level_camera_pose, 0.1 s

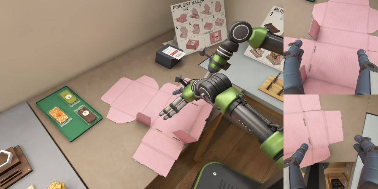R 295 559 658, -7 94 35, 55 -26 79, 111, tips 0 -65 146, 12 63 147, -12 64 147. L 122 586 518, -58 79 17, 40 10 91, 126, tips 0 75 146, 12 -74 147, -12 -74 147. Base. Camera 692, 1 72 70, 100 -1 0
R574640415493594535555474579111t500500500i500500500m500500500 L530646380442579517540510591126t500500500i500500500m500500500 B500500500

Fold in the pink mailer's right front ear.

R590637417497591542556466576112t500499500m500501500 L529661385439576522541505591126m500501500
